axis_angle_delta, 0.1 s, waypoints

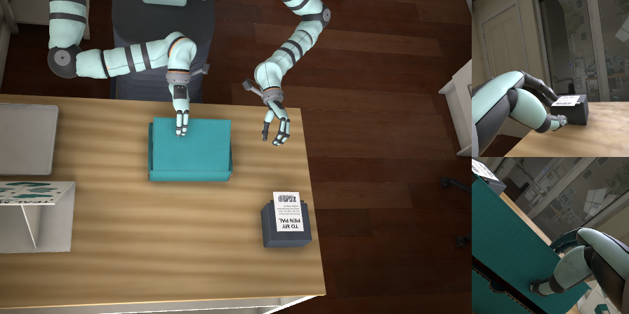R 474 41 128, 37 0 -93, 93 -2 37, 54, tips 12 7 105, 18 73 105, 4 74 106. L 510 297 121, 79 -28 -54, -59 -57 -57, 26, tips 13 -20 105, 18 -58 106, 4 -58 105. Base. Camera 1066 -64 1221, -40 21 -89, 7 98 19

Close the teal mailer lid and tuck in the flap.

right position: 0.2 0.0 -0.1; rotation: -0.04 -0.99 0.13 3.7; gripper: 3.8; thumb: 0.1 0.6 0.0; index: 0.0 -0.3 0.0; middle: 0.0 -0.2 0.0
left position: 0.0 0.1 -0.1; gripper: 2.7; thumb: 0.0 0.0 0.0
base: 0.0 0.0 0.0
